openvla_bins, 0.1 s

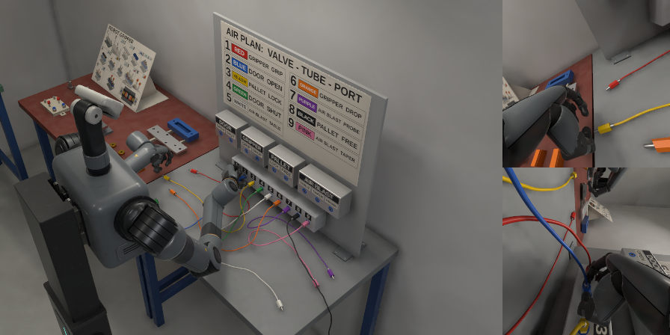R -34 40 2160, 63 5 78, -56 -66 50, 2, tips 18 33 108, 25 57 110, 6 45 64, -14 43 57. L -358 3 2260, 2 78 63, -42 58 -70, 9, tips 17 -28 107, 26 -64 109, 6 -44 75, -13 -40 67. Base. Camera 1485, 0 -77 -63

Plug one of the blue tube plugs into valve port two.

128 128 128 128 128 128 1 128 128 128 128 128 128 128 128 128 128 128 128 128 128 128 128 128 128 24 128 128 128 128 128 128 128 128 128 128 128 128 128 128 128
